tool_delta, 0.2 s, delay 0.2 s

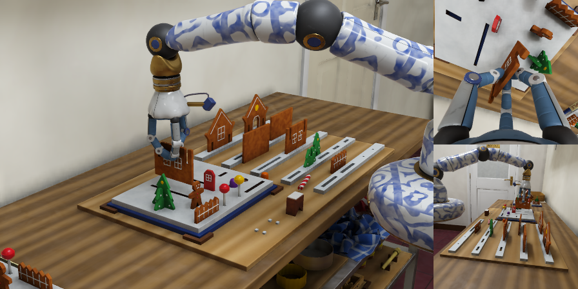R -93 494 1293, 6 100 -1, -62 3 -78, 4, tips 0 -11 146, 7 6 144, -7 6 144. Camera 1397, 0 34 94, 100 -1 0

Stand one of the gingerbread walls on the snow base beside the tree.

R497512515500500493497t500516491i484489488m515489489
